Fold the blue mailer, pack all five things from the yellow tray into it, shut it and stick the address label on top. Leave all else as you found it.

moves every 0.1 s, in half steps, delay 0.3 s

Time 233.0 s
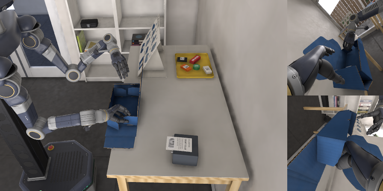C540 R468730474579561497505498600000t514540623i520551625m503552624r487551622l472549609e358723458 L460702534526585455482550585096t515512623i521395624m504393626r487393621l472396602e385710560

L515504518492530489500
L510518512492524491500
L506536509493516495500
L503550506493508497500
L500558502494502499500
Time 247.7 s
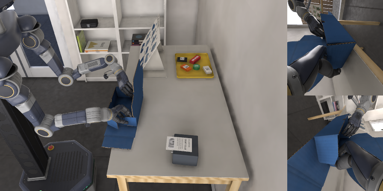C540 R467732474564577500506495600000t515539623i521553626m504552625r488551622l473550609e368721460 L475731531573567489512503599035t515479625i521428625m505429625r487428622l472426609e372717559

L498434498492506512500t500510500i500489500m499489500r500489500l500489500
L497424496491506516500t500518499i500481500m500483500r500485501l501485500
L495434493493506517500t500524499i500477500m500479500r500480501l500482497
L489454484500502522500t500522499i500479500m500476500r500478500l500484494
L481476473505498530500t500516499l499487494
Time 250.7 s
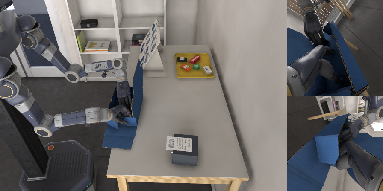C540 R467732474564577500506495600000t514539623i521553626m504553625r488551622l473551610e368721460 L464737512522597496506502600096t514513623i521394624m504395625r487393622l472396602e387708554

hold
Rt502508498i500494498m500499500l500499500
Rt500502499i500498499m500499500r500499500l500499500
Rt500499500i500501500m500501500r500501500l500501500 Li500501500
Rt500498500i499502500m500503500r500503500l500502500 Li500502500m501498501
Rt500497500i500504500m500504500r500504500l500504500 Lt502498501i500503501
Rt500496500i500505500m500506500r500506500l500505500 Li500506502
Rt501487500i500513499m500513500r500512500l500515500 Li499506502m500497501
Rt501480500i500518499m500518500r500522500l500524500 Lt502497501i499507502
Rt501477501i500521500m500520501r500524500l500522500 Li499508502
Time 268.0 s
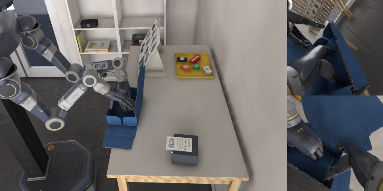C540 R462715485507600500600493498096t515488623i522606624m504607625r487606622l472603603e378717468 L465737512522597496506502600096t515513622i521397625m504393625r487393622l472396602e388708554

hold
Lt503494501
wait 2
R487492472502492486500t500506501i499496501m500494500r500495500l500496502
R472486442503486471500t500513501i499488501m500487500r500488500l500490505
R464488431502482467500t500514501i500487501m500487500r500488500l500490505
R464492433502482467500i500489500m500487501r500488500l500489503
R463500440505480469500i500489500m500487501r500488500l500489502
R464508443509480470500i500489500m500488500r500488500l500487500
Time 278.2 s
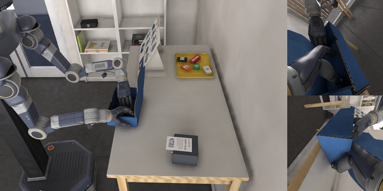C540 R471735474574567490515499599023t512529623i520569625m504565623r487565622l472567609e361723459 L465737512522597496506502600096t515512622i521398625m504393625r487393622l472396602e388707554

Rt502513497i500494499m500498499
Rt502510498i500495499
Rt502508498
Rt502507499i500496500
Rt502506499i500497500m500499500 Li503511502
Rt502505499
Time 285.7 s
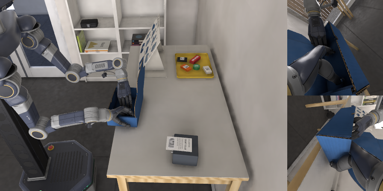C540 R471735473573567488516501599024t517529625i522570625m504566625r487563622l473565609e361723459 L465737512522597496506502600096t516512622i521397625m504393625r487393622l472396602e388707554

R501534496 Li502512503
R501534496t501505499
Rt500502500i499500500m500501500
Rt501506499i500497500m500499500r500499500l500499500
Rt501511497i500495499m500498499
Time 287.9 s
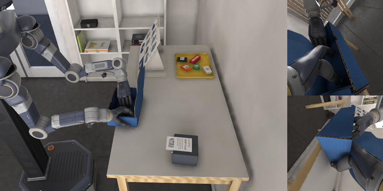C540 R470735473571569488516501599021t515531624i521569625m504566625r487563622l473565609e362723459 L464737512522597497506502600096t515512622i521397625m504393625r487393622l472396602e388708554

R501494492
R501492492
hold
hold
hold
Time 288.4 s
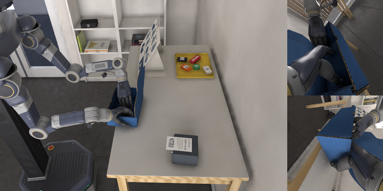C540 R470735473571569487516501599021t516532624i521569625m505566625r487563622l473565609e362723459 L465737512522597497506502600096t516512622i522397625m504393625r487393622l472396602e388708554

Rt501533484i499481494m500490496
Li501512502
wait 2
Li501513503
Li501512503
hold
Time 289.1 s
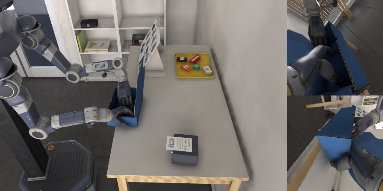C540 R471735473572568487516502599020t517532624i521569625m504566625r487562622l473565609e361723459 L465737512522598497506502600096t516512622i522397625m504393625r487393622l472396602e388708554

hold
hold
hold
hold
Rt500532484i500481494
hold
Li500512502
hold
hold
Li501512503
hold
hold
hold
hold
hold
hold
Rt499532485
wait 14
Rt498532485
hold
hold
hold
hold
Li502512502
hold
hold
Li502513503
Li501514504
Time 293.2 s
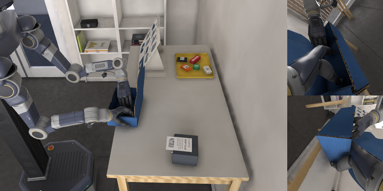C540 R471735473572568487516501599020t516532624i522569625m504565625r487562622l473565609e361723459 L465737512522598497506502600096t515512622i521397625m504393625r487393622l472396602e388707554

hold
Rt498526489i499485495m500492497 Li501512502
Rt499510497i500494499m500497499
Rt500499500i500501500m500501500r500501500l500501500 Li502511502
R501494492t500498500i500502500m500502500r500502500l500502500 Li501512503
Ri500502500m500502500r500503500l500503500 Li501513503
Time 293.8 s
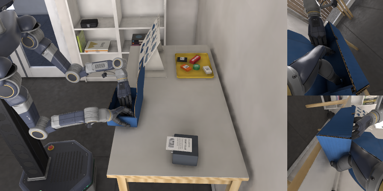C540 R471735473572568487516501599020t516532624i522569625m504565625r487562622l473565609e361723459 L465737512522598497506502600096t515512622i521398625m504393625r487393622l472396602e388708554

Li501512503
hold
R501500496
Ri500498500
R502498498500502500500
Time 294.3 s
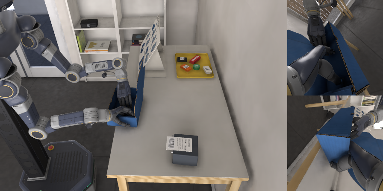C540 R471734473573567489515500599026t516530624i522573625m504569625r487565622l473567609e361723458 L465737512522597496506502600096t515512622i521397625m504393625r487393622l472396602e388707554

R502496500498502500500i499497499m500499499
R500496502498502500500
R500494502498502500500
hold
Rt499497500i499500500m500499501r500502500l500502500
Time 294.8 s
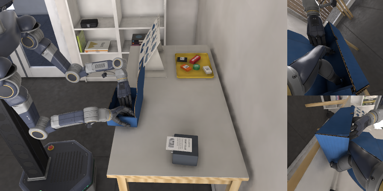C540 R471733473573567487516501599026t516529624i521572625m504568625r487565622l473568609e361723459 L465737512522597496506502600096t515512622i521397625m504393625r487393622l472396602e388707554

Rt499502499i500499500m500501500r500501500l499500500
Rt500507499i500497500m500499500l500499500
Rt500510498i500495499l500499500
Rt500507498
Rt500503499i500497500
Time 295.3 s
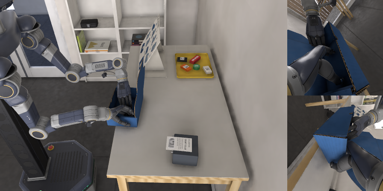C540 R471732473573567486517502599026t515529624i521573625m504568625r487567622l472568609e361723459 L465737512522598496506502600096t515512622i521397625m504393625r487393622l472396602e388707554

Rr500499499l500499500 Li502511502
Rt500504500
Rt501511497i500494498m500497499r500499500
Rt502519493i500490497m500495498
Rt502522491i500489497m500495498 Li502512503
Rt503524490i499487497m500495498
R501500504t503527488i499485496m500494498
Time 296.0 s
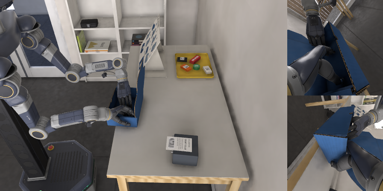C540 R471733473573567486517502599020t515533624i521570625m504566625r487565622l472567609e361723459 L465737512522598496506502600096t515512622i521397625m504393625r487393622l472396602e388707554

Rt503529486i499483495m500493497 Li501511502
R501500504504500499500m500493498
R500498502510500498500t504530486i500483495m500492498r500498500l500499500
R498496502512500498500 Li501512503
R501494504512500498500i500486496
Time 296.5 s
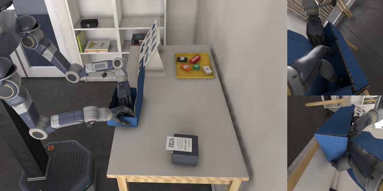C540 R471733472573567486517501599016t515535623i520568624m504565624r487565622l472567609e362723459 L465737512522598496506502600096t515512622i521398625m504393625r487393622l472396602e388707554

R501494504512500498500
R499492504512498498500 Li501511502
R499492506511498496500t504529486i499487496m501491497r501494498l500497500
R499490506511500496500
R499490504510500496500i499489496
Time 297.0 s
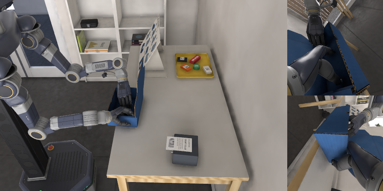C540 R471733471574567493517491598010t515538622i521563624m504563624r487564622l472566609e361723458 L465737512522598496506502600096t515512622i521398625m504393625r487393622l472396602e388707554

Rt504527487i499492497m500493497l501497499
Rt503524489i499495498m499495498
Rt503522491i500496499r500496499
Rt503520491i500497499m500496498l500498500
Rt503519492i500498499l500499500
Rt502518493m500496499
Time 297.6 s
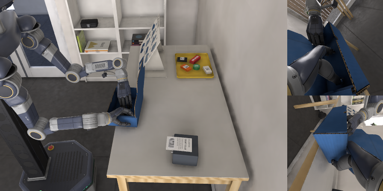C540 R471732471574567497517486597008t515538623i521560623m504561624r488563622l473564609e360723458 L465737512522598496506502600096t516512622i521398625m504393625r487393622l472396602e388707554

Ri500499500m500497499l500498500
hold
Rt502518493
Rt502517493
Rt502516494i500499500
hold
Rt502515494i499500500
hold
Rt501515495m500498499
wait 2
Ri500497499r500497499l500499499
Rt501514495i500498499
Rt501513495
hold
R501496506500498500500i501499500l500499500
R501500506494496501500t501513495m500499499
R501502506490496500500
R499506506488496500500t501512496
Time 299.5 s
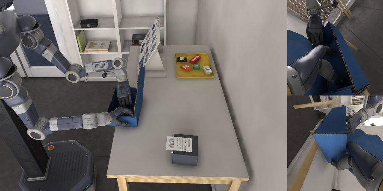C540 R471732472575567497517485597009t516537624i520560624m504562624r488562622l473564609e360723458 L465737512522598496506502600096t515512622i521398625m504393625r487393622l472396602e388707554

R499508506488494502500
R501512506490494502500
R501518506492496501500t501512496i499497499m500497500
R499526506
R499534506m500498500
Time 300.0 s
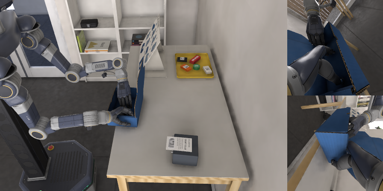C540 R471732471574567494513495599009t516538623i521561624m504562624r488561621l473563609e362723458 L465737512522597496506502600096t515512622i521398625m504393625r487393622l472396602e388707554

R501542504
R501546504 Li502512503
Li503512503
Li503511503
hold
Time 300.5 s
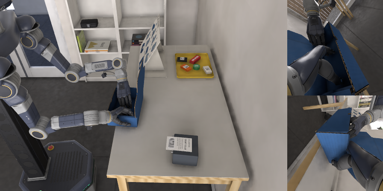C540 R471733472573568493513496599008t514538623i520561624m504561624r488560621l473563609e363722458 L464737512522597496506502600096t514512622i520398625m504393625r487393622l472396602e388707554

Rt504513496
Li504511502
hold
hold
hold
Li504512503
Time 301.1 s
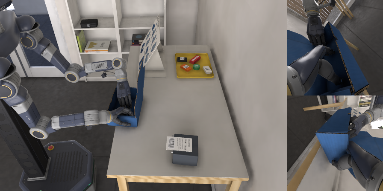C540 R470734472572569493513496599008t512538623i520561624m504561624r488560621l473563609e363722459 L464737512523597496506502600096t514512622i520398625m504393625r487393622l472396602e388707554

hold
hold
Li504511502
hold
hold
Li504512503
Li504513503
Li504512503
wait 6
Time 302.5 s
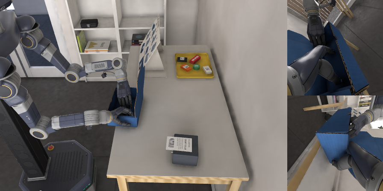C540 R470734472572569493513496599008t512538623i520561624m504561624r488560621l473563609e363722459 L464737512523597496505503600096t514512622i521398625m504393625r487393622l472396602e387708554

hold
Li504511502
hold
hold
Li503512503
Li503511503
Li503512503
Li503511502
hold
hold
Li503512503
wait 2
Li503511502
hold
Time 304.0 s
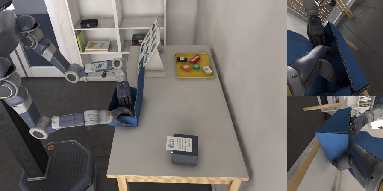C540 R470734472572569493513496599008t512538623i520561624m504561624r488560621l473563609e363722459 L464737512523597496506503600096t514512622i521398625m504393625r487393622l472396602e387708554

hold
hold
Li503512503
hold
hold
Li503511502
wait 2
Li503512503
Li503511503
Li503512503
Li503511502
hold
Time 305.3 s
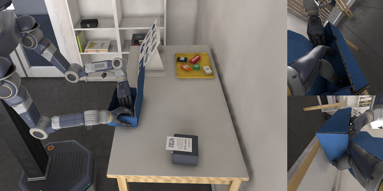C540 R470734472572569493513496599008t512538623i520561624m504561624r488560621l473563609e363722459 L464737512523597496506503600096t514512622i521398625m504393625r487393622l472396602e387708554

hold
hold
Li503512503
hold
hold
Li503511502
hold
hold
Li503512503
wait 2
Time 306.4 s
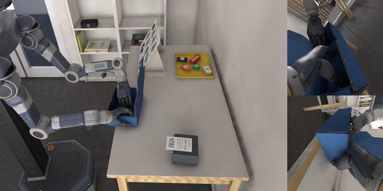C540 R470734472572569493513496599008t512538623i520561624m504561624r488560621l473563609e363722459 L464737512523597496506503600096t514512622i521398625m504393625r487393622l472396602e387708554

Li503511502
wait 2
Li503511503
Li503512503
Li503511502
Li503511502
hold
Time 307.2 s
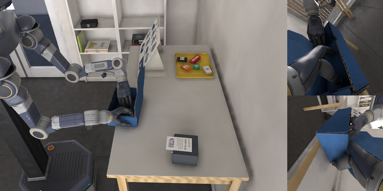C540 R470734472572569493513496599008t512538623i520561624m504561624r488560621l473563609e363722459 L464737512523597496506503600096t514512622i521398625m504393625r487393622l472396602e387708554

Li503512503
hold
Li503511503
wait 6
Li503510502
hold
hold
hold
Li503511502
hold
hold
